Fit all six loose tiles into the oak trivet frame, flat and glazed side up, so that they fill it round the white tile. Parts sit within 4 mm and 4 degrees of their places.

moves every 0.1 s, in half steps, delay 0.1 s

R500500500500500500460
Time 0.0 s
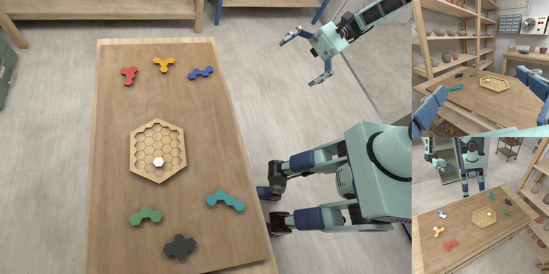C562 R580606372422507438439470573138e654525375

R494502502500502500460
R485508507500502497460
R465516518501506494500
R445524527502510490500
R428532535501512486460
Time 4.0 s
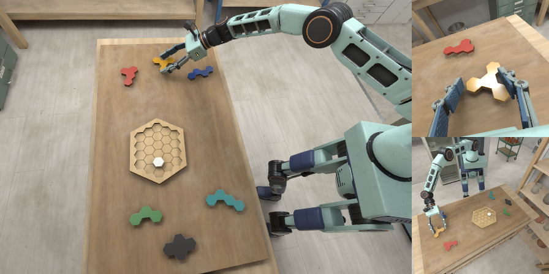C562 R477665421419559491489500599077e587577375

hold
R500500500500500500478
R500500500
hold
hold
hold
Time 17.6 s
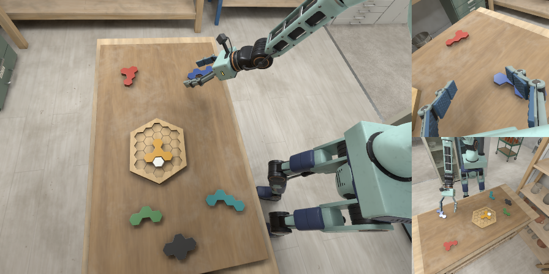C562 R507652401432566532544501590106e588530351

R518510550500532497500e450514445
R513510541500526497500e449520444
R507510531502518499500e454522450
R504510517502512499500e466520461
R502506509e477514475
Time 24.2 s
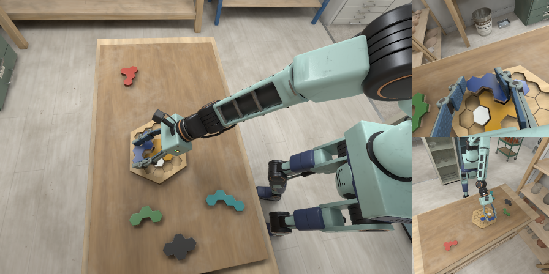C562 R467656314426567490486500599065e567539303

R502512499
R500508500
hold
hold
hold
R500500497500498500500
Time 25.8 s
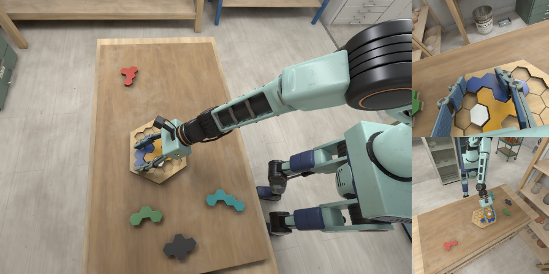C562 R467662314426567489486500599065e565543303

hold
hold
R500502500500500500510
R500502500500500500508
hold
hold
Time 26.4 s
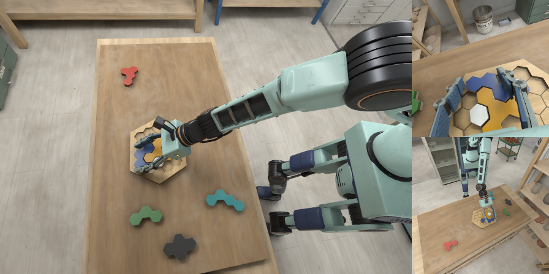C562 R467663314426567489486500599073e565544302

R500494500
R500486500
R502474496500504500500
R503462485500510500500
R503458469500518500509
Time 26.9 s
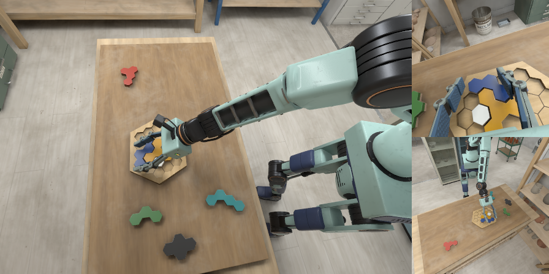C562 R467657313426567492489500599073e567539300

R506466457502528499500e527482400
R507478448502534499500e534502364
R507484442500536500500e540524346
R507490445501536502500e546542347
R504492445501536502500e548550363
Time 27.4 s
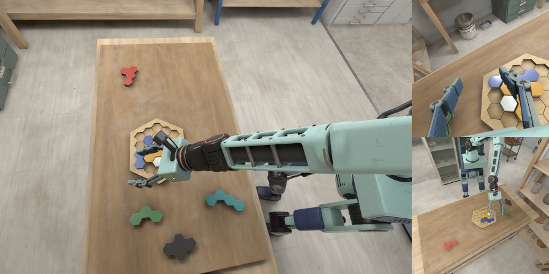C562 R469652300427567511515501599082e574539275

R505494442501538502500
R504496445503536500500
R507502445503536500500
R509504444501536502500e521534460
R509504444501534502500e508528478
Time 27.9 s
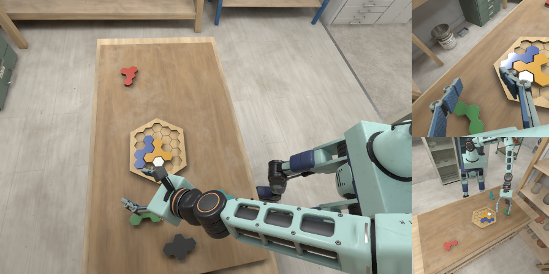C562 R472651283436567537551500586082e586552247

R506504447501534502500e495530491
R507508448500532500500e484532500
R506510454500530500500e478532508
R507512464500524500500e479534506
R504514473500516500500e484530505
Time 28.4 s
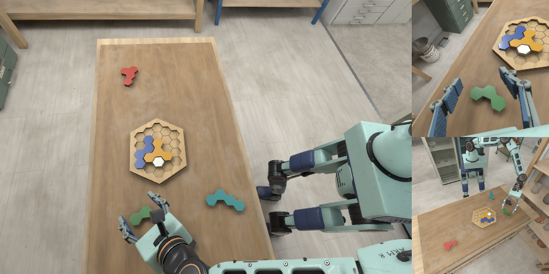C562 R474653270449567554573500568082e583560247

R503514485500510500500e485522507
R501510494
R500506500
hold
hold
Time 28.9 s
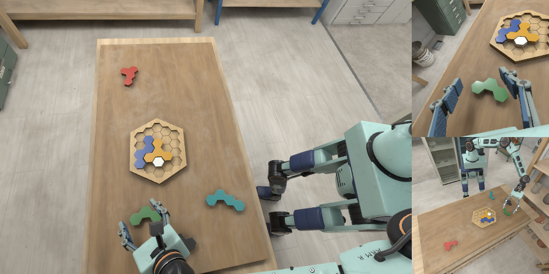C562 R474656268452567557576500565082e581564248

hold
R498508501500502500495
R498516501e486510511
R497526503e481510518
R495530504e481516515
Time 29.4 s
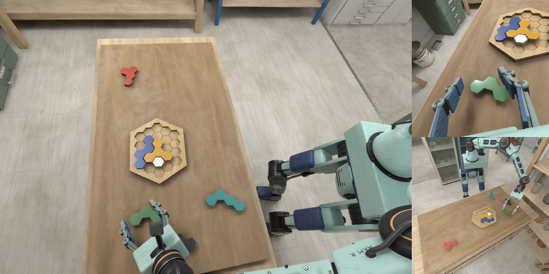C562 R474658268452567557577500564077e579565249

R498530501
R500526500500502500500
R500518500e492512509
R497510500e492504512
hold
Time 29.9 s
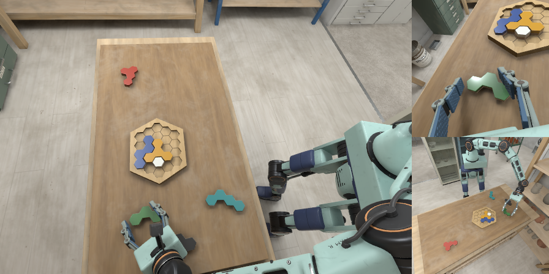C562 R473665269453567558578500563077e575570252

hold
hold
R500500500500498500478
hold
hold
hold
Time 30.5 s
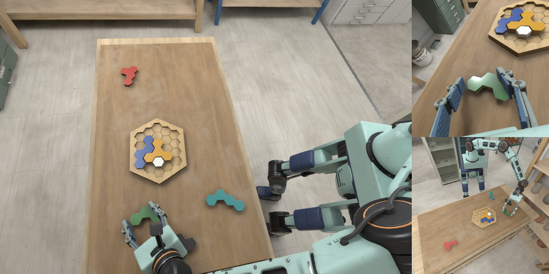C562 R473665268452567557577500564066e576569252

hold
hold
R500498500
R500490500
R500476500e496480508
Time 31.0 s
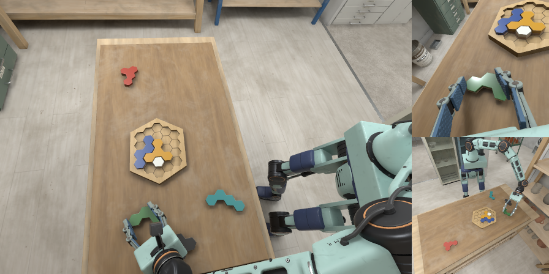C562 R473665268452567557577500564065e576569252

R500452500e497460515
R501436502
R501438502499502498500
R500452500
R500476500
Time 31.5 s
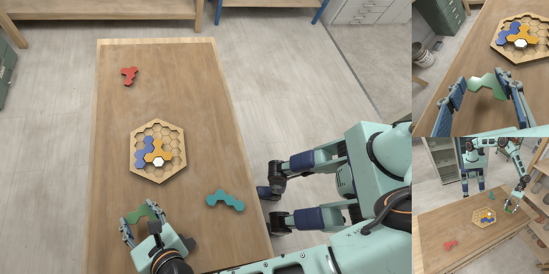C562 R473651268453567557577500564065e576557255

R500492500
R500500500
hold
hold
B501498500
B503495500
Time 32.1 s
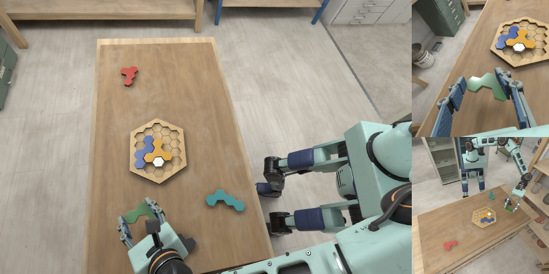C562 R473649269453567557577500563065e577557255

B504491500
B506487500
B508484500
B510481500
B511478500
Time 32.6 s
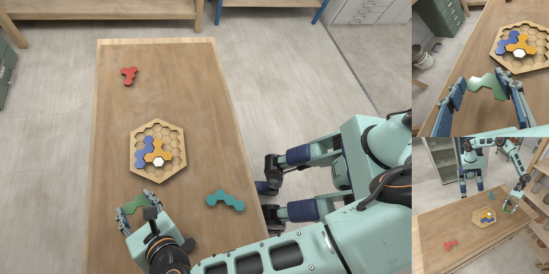C562 R470649276453567557577500563065e574557263

B512475500
B514472500
B515469500
B516468499
B517466499
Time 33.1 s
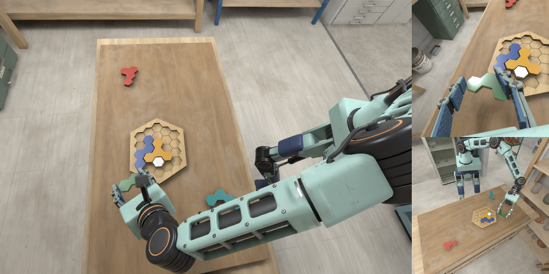C562 R464649293453567557577500563065e568557280

B518464500
B518463500
B519463500
B519462500
B519462500
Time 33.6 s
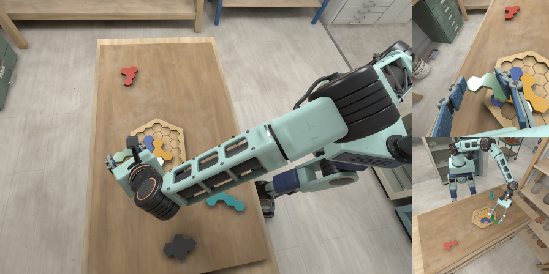C562 R456649315453567557577500563065e559557301

B519462500
B519463500
B518463499
B517464499
B517466500
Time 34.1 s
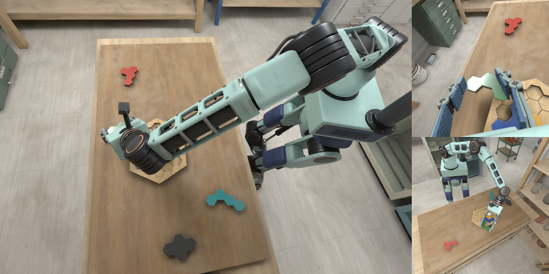C562 R448649337453567557578500563065e551557323

B516469500
B515471500
B513474500
B512476500
B510478500
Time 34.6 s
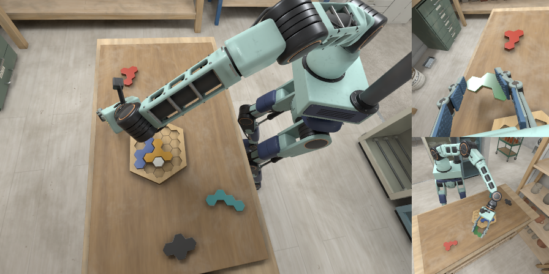C562 R442649353453567557578500563065e545557339

B509482500
B507485500
B506489500
B504492500
hold
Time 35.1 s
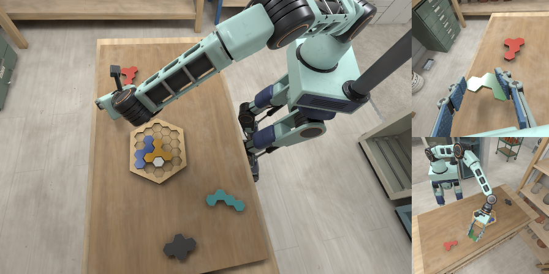C562 R439649361453567557578500563065e543557347

hold
hold
hold
hold
R503492497500496500500
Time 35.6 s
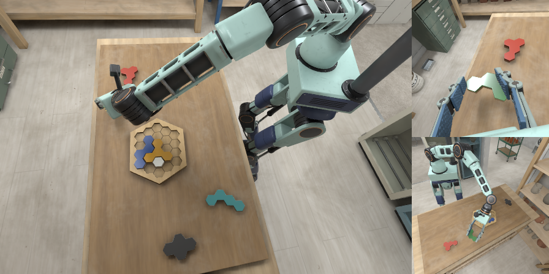C562 R439649361453567557578500563065e542557347

R505484493500490500500
R510482487500478500500
R514488479500466500500
R517492476500462500500
R518494478500464500500
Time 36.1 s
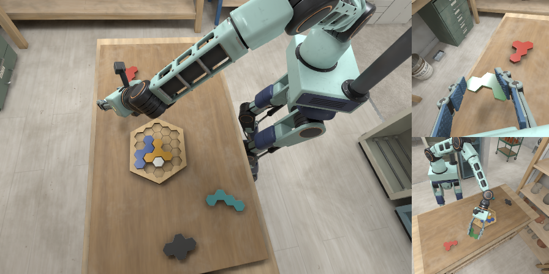C562 R442646357440567544560500580065e550545346

R518498478500464500500
R519500476502462499500
R518500475502462499500
R517500476499462498500
R519504479499464498500
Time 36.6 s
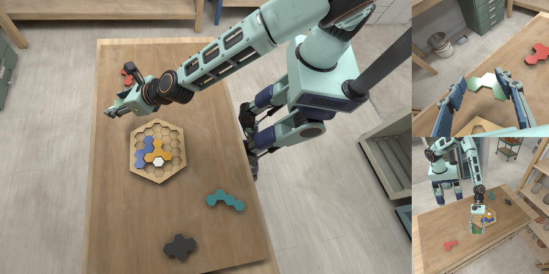C562 R447645350429567520527500596065e561539338

R522504480500464500500e582588392
R520496474501464502500e570594412
R513492474500464503500e539574450
R514498476498462501500e520558471
R515500475500462503500e507540484
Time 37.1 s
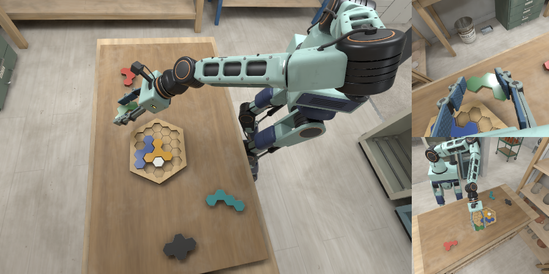C562 R452646344426567494493501600065e576559319

R518500475501460502500e499526493
R518502478500462500500e486522501
R518502478499462498500e481516505
R518502478500462500500
R518502478500462500500
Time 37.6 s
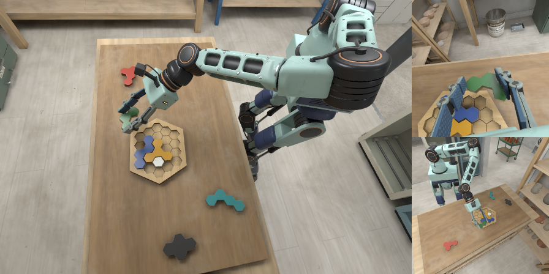C562 R456646338432567470460500592065e575564319

R518504478499462498500
R519504476499460498500e464512516
R519502476498462501500
R519504476500462500500
R519504476499462498500e467508519
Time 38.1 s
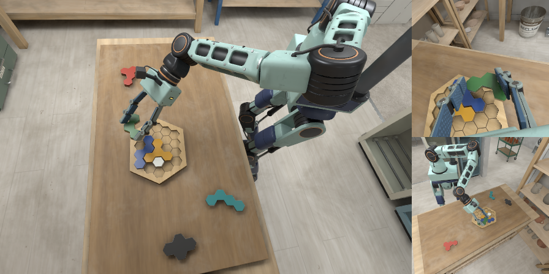C562 R462647331449567446427500569065e565567323

R519502479499462498500e465514521
R519502479500462500500e465516521
R519502476500462500500e464518522
R518504478498462501500e466516522
R519504479498462501500e469514522
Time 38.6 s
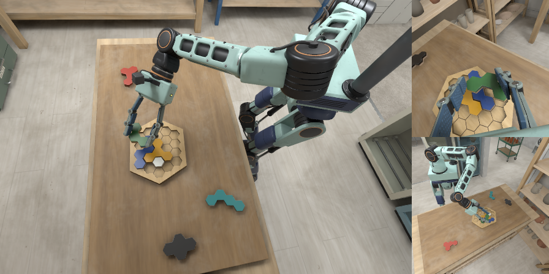C562 R468648324472566431408500538065e557571328

R519504479499462498500e469520522
R521502478499462498500
R519502479500462500500
R519504479500462500500
R521506478500462500500e471498528
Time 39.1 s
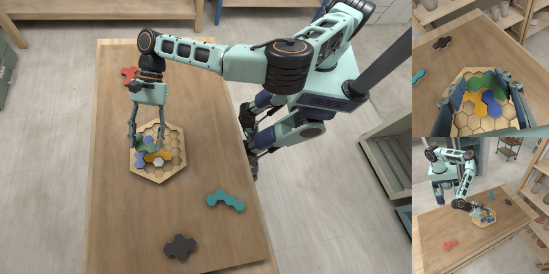C562 R473649319499567425400501502065e549575334

R521506478498462501500e471482534
R519502479498462501500e469488535
R518504480500464500500e472496533
R518506480500464500500e471502534
R519506479500462500500e471510534
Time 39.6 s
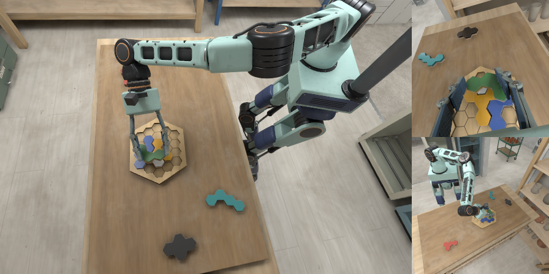C562 R479650313526566429406500466065e541573344

R518508480500464500500e474518531
R517510483498468501500e479518528
R514512486498474501500e483518524
R510512490500482500500e487520519
R506512492500488500500
